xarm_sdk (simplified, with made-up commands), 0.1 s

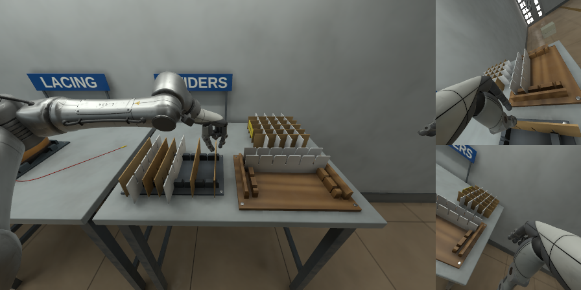R 503 -450 251, 0 0 -100, 100 0 0, 104, tips 9 -10 133, 25 112 135, 7 113 135, -11 113 131. L 588 87 135, 6 -5 -100, -64 77 -8, 5, tips 16 -35 135, 17 -66 135, 7 -47 80, -11 -43 71. Base. Head 9 33. Camera 142 13 439, 82 13 -55, 15 -99 0
right.set_servo_cartesian([503.3, -449.5, 250.8, -179.9, -0.1, 90.0])
right.set_gripper_position(850)
right.move_thumb(8.8, -10.0, 133.1)
right.move_index(24.9, 112.3, 134.9)
right.move_middle(6.5, 112.7, 135.3)
right.move_ring(-11.4, 113.1, 131.3)
left.set_servo_cartesian([588.2, 87.4, 135.1, -175.5, 1.0, -140.3])
left.set_gripper_position(41)
left.move_thumb(16.0, -35.2, 134.6)
left.move_index(16.9, -65.9, 135.3)
left.move_middle(7.2, -46.9, 80.5)
left.move_ring(-10.7, -43.4, 71.0)
base.move(0.0, 0.0, 0.0)
head.move(8.8, 33.2)

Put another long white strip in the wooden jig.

right.set_servo_cartesian([503.2, -449.7, 250.8, -179.9, -0.1, 90.0])
right.move_thumb(8.8, -9.9, 133.1)
right.move_index(24.9, 112.2, 134.9)
left.set_servo_cartesian([582.8, 127.1, 135.2, -176.4, 0.3, -149.4])
left.move_thumb(15.9, -35.3, 134.6)
left.move_index(16.9, -66.2, 135.6)
left.move_middle(7.1, -47.0, 80.1)
left.move_ring(-10.6, -43.4, 71.1)
base.move(0.0, -0.1, 0.0)
